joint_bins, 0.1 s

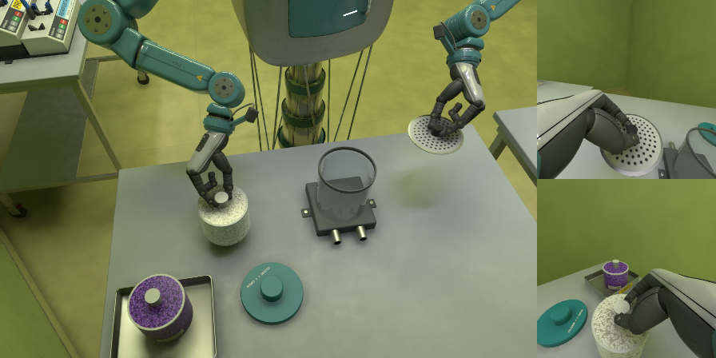R joints 21 59 -56 117 -4 -81 150, 441 -357 142, 58 16 -80, 26 -97 0, 6, tips 14 31 124, 16 60 125, 6 44 68. L joints 50 54 -80 121 5 -46 126, 462 119 214, 23 -67 -71, -95 -32 0, 5, tips 16 -32 124, 16 -59 126, 7 -45 63. Torso joints 432. Base. Camera 915 -379 810, -58 16 -80, 29 96 -3

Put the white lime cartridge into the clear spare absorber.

135 132 133 140 138 122 116 0 128 128 128 128 128 128 128 128 128 128 128 128 128 128 128 128 0 128 128 128 128 128 128 128 128 128 128 128 128 128
